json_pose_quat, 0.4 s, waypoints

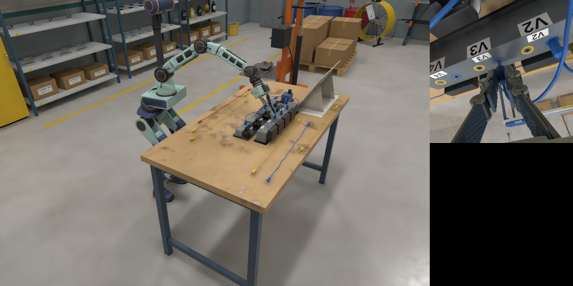R 826 -95 115, 60 -23 -77, 36 93 -1, 13. Base. Camera 1185 -1739 944, -35 77 -53, 92 40 -2
{"arm": {"position": [0.826, -0.095, 0.115], "rotation": [0.334, 0.170, 0.925, -0.065], "gripper": 0.013}, "base": [0.000, 0.000, 0.000]}

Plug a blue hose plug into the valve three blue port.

{"arm": {"position": [0.825, -0.095, 0.104], "gripper": 0.000}}
